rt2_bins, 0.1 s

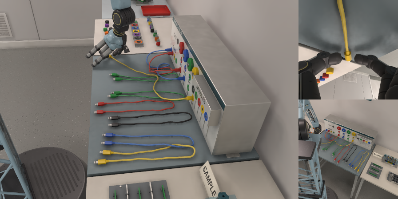R 567 148 866, -10 42 -90, -99 -14 5, 26, tips 0 -26 158, 30 125 157, 0 23 160, -30 125 157. Camera 34 -1026 1566, 44 65 -62, 84 -54 3

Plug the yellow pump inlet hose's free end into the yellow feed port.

0 128 129 126 128 128 128 212 128 128 128 128 128 128 128 128 128 128 128 128
